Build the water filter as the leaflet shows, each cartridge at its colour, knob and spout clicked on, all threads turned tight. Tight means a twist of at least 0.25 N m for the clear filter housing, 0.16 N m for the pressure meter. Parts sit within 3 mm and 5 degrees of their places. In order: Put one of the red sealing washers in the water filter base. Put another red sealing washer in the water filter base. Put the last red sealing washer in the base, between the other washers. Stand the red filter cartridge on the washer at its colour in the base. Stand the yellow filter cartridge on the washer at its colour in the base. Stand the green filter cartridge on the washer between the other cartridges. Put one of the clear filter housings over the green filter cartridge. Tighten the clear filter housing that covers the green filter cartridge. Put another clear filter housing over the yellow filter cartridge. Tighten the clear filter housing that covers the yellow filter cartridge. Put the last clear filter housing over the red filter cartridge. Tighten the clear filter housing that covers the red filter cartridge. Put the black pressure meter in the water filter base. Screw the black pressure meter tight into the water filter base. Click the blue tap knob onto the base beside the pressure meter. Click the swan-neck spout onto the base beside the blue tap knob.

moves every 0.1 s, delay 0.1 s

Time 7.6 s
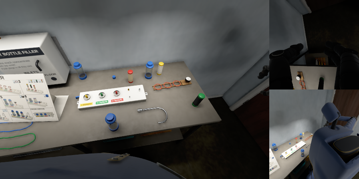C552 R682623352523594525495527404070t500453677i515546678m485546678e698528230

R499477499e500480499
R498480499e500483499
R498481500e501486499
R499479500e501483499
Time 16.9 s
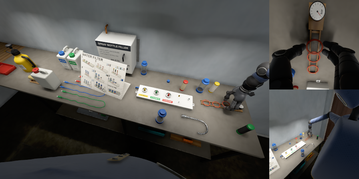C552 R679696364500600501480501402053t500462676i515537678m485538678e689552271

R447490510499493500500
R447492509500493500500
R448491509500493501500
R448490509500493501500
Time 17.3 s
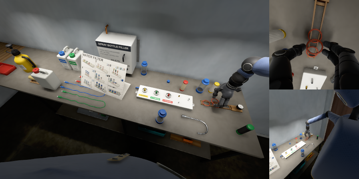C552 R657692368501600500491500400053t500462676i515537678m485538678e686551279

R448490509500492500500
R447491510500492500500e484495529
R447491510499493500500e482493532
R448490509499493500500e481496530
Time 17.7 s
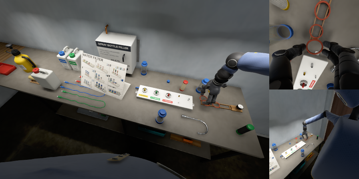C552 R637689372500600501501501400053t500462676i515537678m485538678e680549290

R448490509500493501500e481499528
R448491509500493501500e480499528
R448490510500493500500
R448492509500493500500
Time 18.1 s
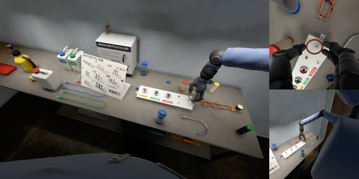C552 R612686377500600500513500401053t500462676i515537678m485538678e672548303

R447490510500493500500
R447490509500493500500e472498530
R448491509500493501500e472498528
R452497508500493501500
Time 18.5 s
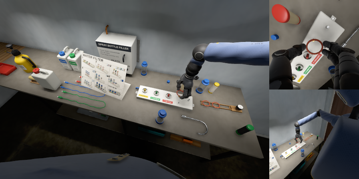C552 R590682381500600500524500403053t500462676i515537678m485538678e660546316

R458505507500494500500
R473516504
R488524501500499500500
R497516500
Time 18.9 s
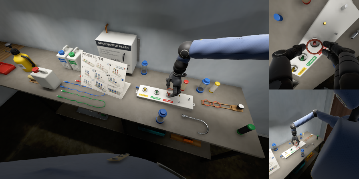C552 R573683385500600500531500405053t500462676i515537678m485538678e650547326

R500505499
hold
hold
hold
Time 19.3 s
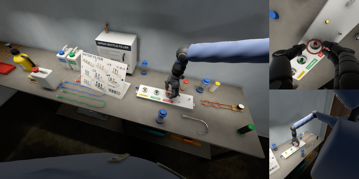C552 R572687384500600500532500405053t500462676i515537678m485538678e648550327

hold
hold
hold
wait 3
R500504499
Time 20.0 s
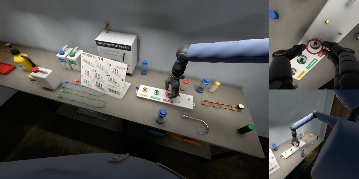C552 R572687385500600500532500405053t500462676i515537678m485538678e649551327

R502510498
R501512498
R500509498t500502500
R499505498t500501500i500499500m500499500
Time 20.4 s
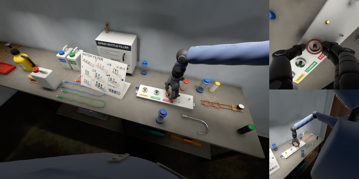C552 R573692384500600500532500405053t500462676i515537678m485538678e649553327

Rt500499500i500501500m500501500
Rt500498500i500503500m500502500
Rt500496500i500504500m500504500
Rt500495500i500505500m500505500
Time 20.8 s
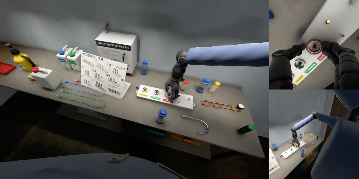C552 R573693384500600500532500405056t500460677i515539678m485539678e649554327

hold
Rt500497500
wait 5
R498499499
hold
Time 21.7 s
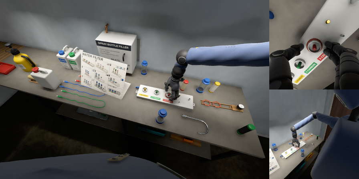C552 R573693384500600500532500405065t500455676i515543678m485543678e649554327

hold
hold
R500485499e503490500
R504471498501501500500t500497500i500503500m500503500e508481494
R516465496504503500500
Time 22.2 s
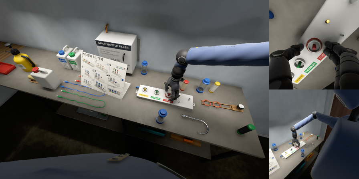C552 R573691384500600500532500405065t500455676i515543678m485543678e649552326

R529470493507506499500t500498500
R539481491510508498500
R542492490513509498500
R543498489514509498500e538503457
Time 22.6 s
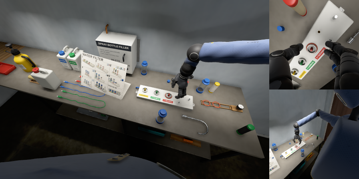C552 R585679382502599510524510403070t500453676i515546678m485546678e661546315

R543499490514509497500e534504458
R544498490511510497500e530504460
R546498489507510498500e528504460
R548497490504510500500e524501462
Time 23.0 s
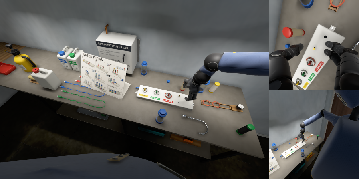C552 R602679379507596527513526404070t500453676i515546678m485546678e676547297

R549498490500510501500
R548497491495510502500
R547494493491510504500
R544498493488510506500e506497488
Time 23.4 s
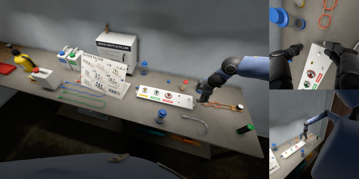C552 R624679375511595529498529404070t500453676i515546678m485546678e684546282

R541502494487509506500e502499496
R537514495487507506500e499506503
R530527496488506506500e496514511
R517533497492504504500e493517515
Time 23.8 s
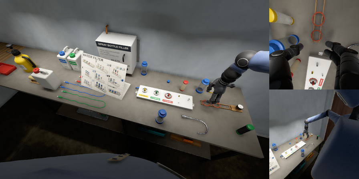C552 R643681372505599510482511402070t500453676i515546678m485546678e686547279

R506530499
R500516499
R498504498500500499500
hold
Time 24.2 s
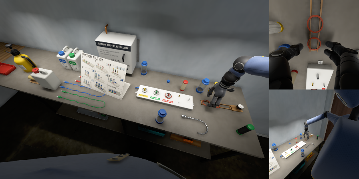C552 R649694370500600500478500403070t500453676i515546678m485546678e684552283

R499498499500500500500
hold
hold
R499498500
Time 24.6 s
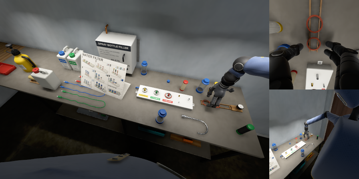C552 R650694370500600500477500403070t500453676i515546678m485546678e684552283

hold
hold
hold
R498511501
R497522502
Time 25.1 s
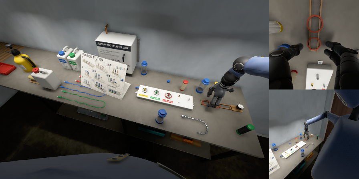C552 R649694370500600500477500403070t500453676i515546678m485546678e684552283

R497523501
R498516500
R499507499
hold
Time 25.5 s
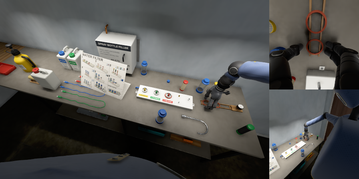C552 R649703371500600499477499403071t500453676i515546678m485546678e682557286

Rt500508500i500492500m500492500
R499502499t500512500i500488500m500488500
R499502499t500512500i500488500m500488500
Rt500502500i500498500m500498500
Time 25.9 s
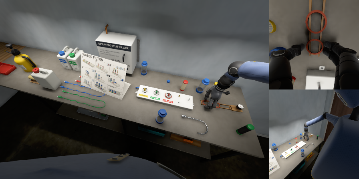C552 R649703372500600499477499403057t500460677i515539678m485540678e682557287

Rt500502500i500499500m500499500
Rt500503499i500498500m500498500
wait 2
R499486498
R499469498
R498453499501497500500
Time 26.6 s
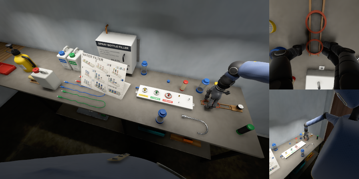C552 R649701371500600499477499403053t500462676i515537678m485538678e682556286

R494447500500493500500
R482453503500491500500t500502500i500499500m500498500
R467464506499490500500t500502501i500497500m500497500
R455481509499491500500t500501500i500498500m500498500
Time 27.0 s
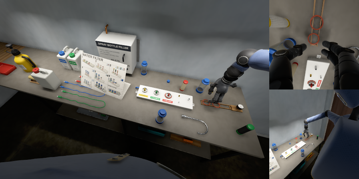C552 R647683372500600501484501401049t500464676i515535678m485536678e684547282

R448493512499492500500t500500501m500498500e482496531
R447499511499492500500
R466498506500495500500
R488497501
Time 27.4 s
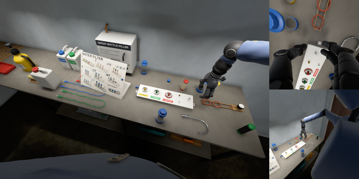C552 R625675376500600500499500400046t500465677i515534678m485533678e678542293

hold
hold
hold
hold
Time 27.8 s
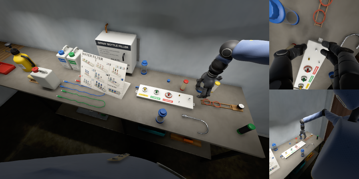C552 R623675377500600500500500400046t500465677i515534678m485533678e677542295

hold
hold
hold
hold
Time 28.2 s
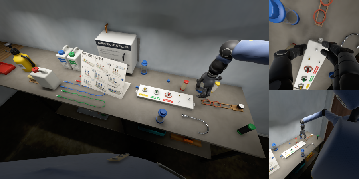C552 R623675377500600500500500400046t500465677i515534678m485533678e677542295

R500497499m500501500
R503488498500503500500t500491499i500509500m500509500
R510481497500507500500t500487499i500513500m500513500
R524490494502509499500i500511500
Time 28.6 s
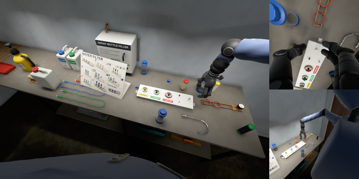C552 R624672376499600500497500400055t500460677i515538678m485538678e678541293

R537504491503509498500t500495500
R543514489503509498500e516509473
R540519490502509499500e511510480
R531527493499507500500
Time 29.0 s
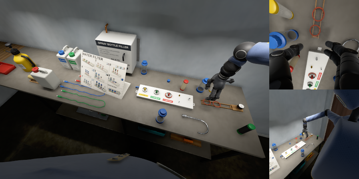C552 R640675373502600504483504401071t500452676i515546678m485546678e683543284

R522535495497505501500
R511535498498503501500
R503529499499501501500
R500515499
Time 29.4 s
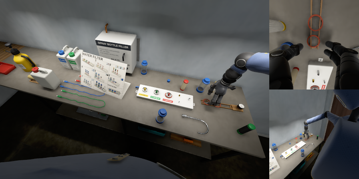C552 R649690371500600500477500403071t500452676i515546678m485546678e684550282

hold
hold
hold
hold
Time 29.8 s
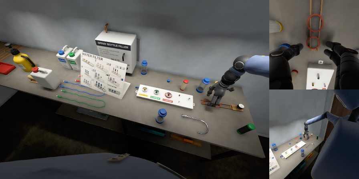C552 R649692371499600500477500403071t500452676i515546678m485546678e684552283

hold
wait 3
R500510501
R501521504
R501523503e494513510
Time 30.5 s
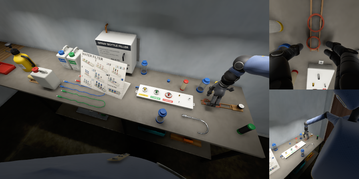C552 R649693371499600500477500403071t500452676i515546678m485546678e684553284

R499516501
R498507499
hold
Rt500508500i500492500m500492500
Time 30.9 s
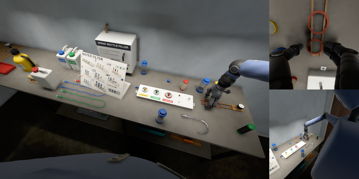C552 R650702373499600500477499403071t500452676i515546678m485546678e682557286

Rt500512500i500488500m500488500
Rt500511500
Rt500503500i500498500m500498500
Rt500502500i500499500m500499500
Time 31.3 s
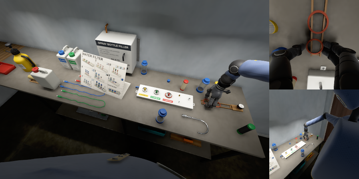C552 R650701373499600500477500403056t500460677i515539678m485538678e682557287

Rt500503499i500498500m500499500
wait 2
R496488497
R489475495500499499500
R474471490500496499500
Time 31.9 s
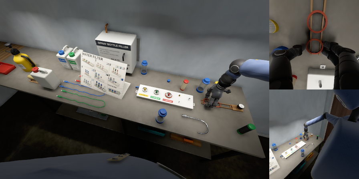C552 R648698372500600500477500403052t500462676i515537678m485537678e682556286

R459474486500494500500
R453479484500493500500e498491504
R452482484500493500500e496491508
R451483483499492500500e494492511
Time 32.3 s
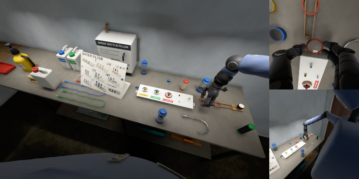C552 R632688366500600501486501401052t500462676i515537678m485537678e683550285

R452482484499492500500
R451483484499493501500
R451483485499493501500
R451483488499492500500
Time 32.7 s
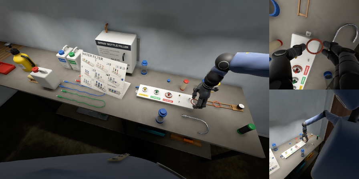C552 R614682360500600500496500400052t500462676i515537678m485537678e680547290

R450484492500492500500e482493526
R448484496500492500500e479492529
R448484500499492501500e476495531
R449486506499492501500e473495533
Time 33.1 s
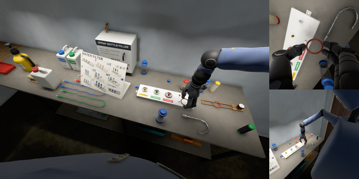C552 R589674357501600501510501400052t500462676i515537678m485537678e672543302

R450487511500492500500
R451488516500492500500
R452488520500492501500
R454490524500492501500
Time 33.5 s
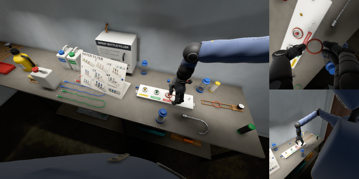C552 R571670361500600500520500402052t500462676i515537678m485537678e659541317

R456491528500492500500e461495532
R458492531500492500500
R460492533500493500500
R460493533500493500500
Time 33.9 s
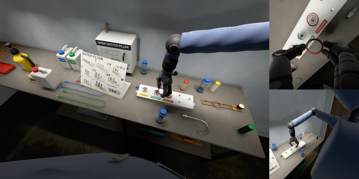C552 R550666375500600499533499406052t500462676i515537678m485537678e642539332

R460494534501493500500
R461499533501493500500e461501522
R463505531501493500500e459504521
R470514525501495500500e468512516
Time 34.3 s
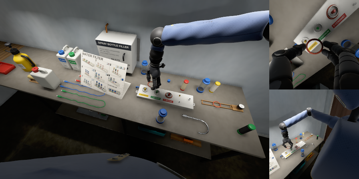C552 R535665388500600499542499409052t500462676i515537678m485537678e623539343

R479523517501497500500e478518511
R489529509501498500500e486522507
R495531504e491521505
R497532501
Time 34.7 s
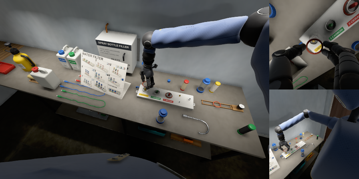C552 R525676397500600499548499412052t500462676i515537678m485537678e612545348

R498527500
R499517499
hold
hold
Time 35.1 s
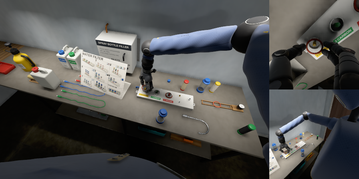C552 R525686397500600499547499412052t500462676i515537678m485537678e609552349

hold
hold
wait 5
R500504500
R500508500
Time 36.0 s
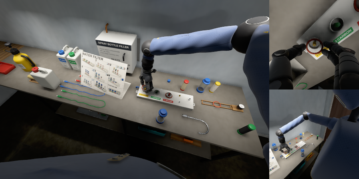C552 R525686397500600500547500412052t500462676i515537678m485537678e609552349

R499509500
R499508500
R499507500
R499506500t500501500m500498500
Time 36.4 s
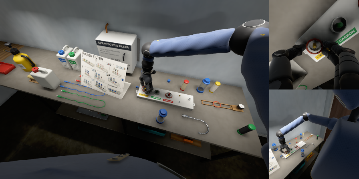C552 R525690397500600499547499412052t500462676i515537678m485537678e609555349

R499503499i500499500m500499500
Rt500499500i500501500m500501500
R499499499t500498500i500503500m500503500
Rt500496500i500504500m500504500
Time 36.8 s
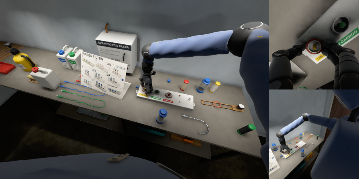C552 R525692397500600500547500412053t500462676i515537678m485537678e608557349

Rt500495500i500505500m500505500
Rm500505500
Rt500497500
Rm500502500
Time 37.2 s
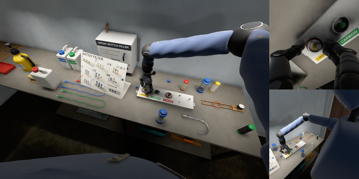C552 R525692398500600500547500412063t500456676i515543678m485542678e608557349

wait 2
R500483499
R505469498501500500500t500497500i500503500m500503500
R520465495505502501500
R535473490509505502500
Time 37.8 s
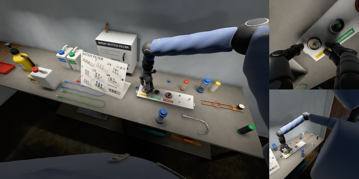C552 R526688397500600500547500412065t500455676i515543678m485544678e611552348

R544483488513507502500e557490472
R547494487515507502500e557497469
R548499487515507501500e555502466
R549499487514507500500e552504464
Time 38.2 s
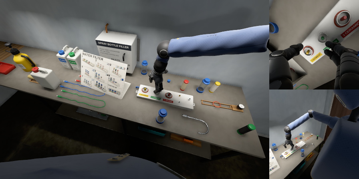C552 R544678394498598519539518410070t500453676i515546678m485546678e634547337

R550498487509508500500e546501465
R551498488504508500500
R551498488501508499500
R551498488500508499500
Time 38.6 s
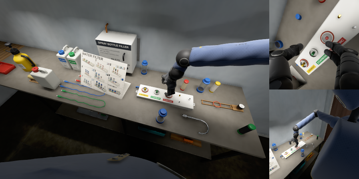C552 R566677389501594533528531409070t500453676i515546678m485546678e654546322

R551498489500508499500e531498468
R551498488500507499500e529496468
R551498488500507499500e528497466
R551499487499508499500e527500464
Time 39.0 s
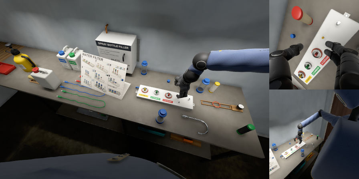C552 R589678384506594533518531407070t500453676i515546678m485546678e668546307

R551496489500508499500e525499465
R551498488500508499500e523500466
R551500487500508499500e522502465
R552495489500508499500e520498465
